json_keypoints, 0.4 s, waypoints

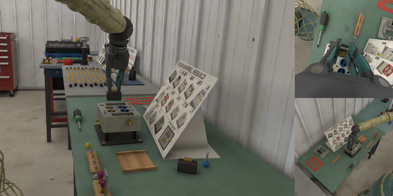R 636 -179 179, -1 38 -93, 100 2 -1, 23. Base. Camera 446 -1247 413, 29 92 -26, 96 -28 6
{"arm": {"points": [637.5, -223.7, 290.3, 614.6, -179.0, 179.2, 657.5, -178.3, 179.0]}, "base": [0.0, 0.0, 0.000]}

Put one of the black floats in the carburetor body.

{"arm": {"points": [637.6, -226.7, 280.1, 625.6, -182.7, 168.6, 645.9, -182.3, 168.4]}}
